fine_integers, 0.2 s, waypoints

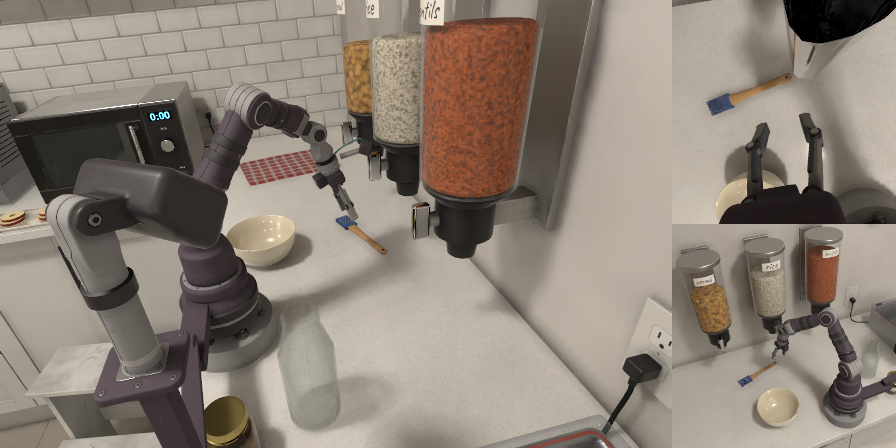R 275 170 134, 30 7 -95, 19 -98 -2, 40. Camera 120 -591 542, 14 86 -50, 97 -21 -8
27470,17008,13378,-30458,-2895,-4782,4044

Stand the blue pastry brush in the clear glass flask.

31043,21443,10478,-30042,-3527,-5866,4044
